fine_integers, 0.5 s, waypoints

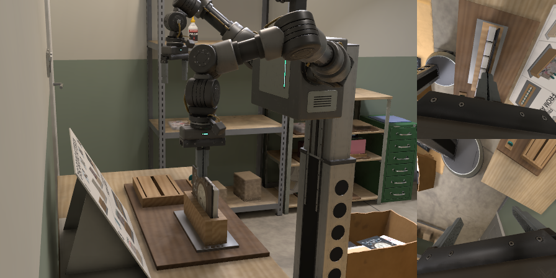R 431 -219 336, 0 0 -100, 82 57 0, 110. L 570 416 174, 0 1 -100, 99 -11 0, 2. Base. Camera 1042 1605 578, -37 -90 -24, -93 38 1
43077,-21914,33613,14521,27827,-24,11000,56966,41594,17447,-23328,-20991,-72,155,0,0,0

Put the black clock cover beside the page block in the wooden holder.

43088,-21921,33615,14523,27827,-24,11000,56917,41514,16898,-23349,-20975,-74,1555,-11,0,-1
